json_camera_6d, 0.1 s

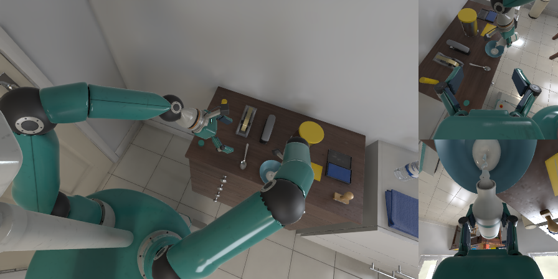R 307 192 841, 10 71 70, 91 -34 22, 45. L 71 -11 693, 75 31 58, -2 89 -45, 96. Camera 891, 5 -45 -89
{"right": {"position": [0.307, 0.192, 0.841], "rotation": [-0.396, -0.614, 0.682, 0.913, -0.341, 0.224], "gripper": 0.045}, "left": {"position": [0.071, -0.011, 0.693], "rotation": [0.659, -0.331, -0.675, -0.018, 0.891, -0.454], "gripper": 0.096}}

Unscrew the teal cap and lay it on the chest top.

{"right": {"position": [0.307, 0.192, 0.840], "rotation": [-0.396, -0.614, 0.682, 0.913, -0.340, 0.224], "gripper": 0.036}, "left": {"position": [0.071, -0.011, 0.693], "rotation": [0.659, -0.331, -0.675, -0.018, 0.891, -0.454], "gripper": 0.096}}
